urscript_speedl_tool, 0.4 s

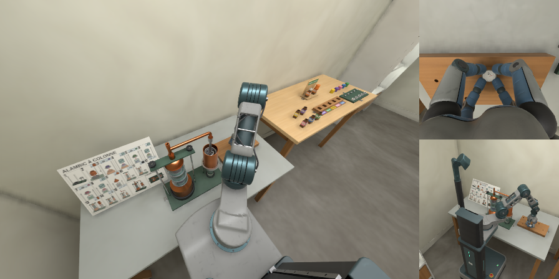R 199 780 619, 0 100 0, -97 0 26, 25, tips 0 -21 156, 22 0 156, 0 23 156, -22 0 156. Base. Camera 837, 0 75 66, 100 0 0

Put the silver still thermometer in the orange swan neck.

speedl(in_tool([0.034, 0.041, -0.112, 0.00, 0.00, 0.00]), a=5)
rq_move(239)
set_thumb([0.000, 0.000, 0.000])
set_index([0.000, 0.000, 0.000])
set_middle([0.000, 0.000, 0.000])
set_ring([0.000, 0.000, 0.000])
set_base([0.000, 0.000, 0.000])
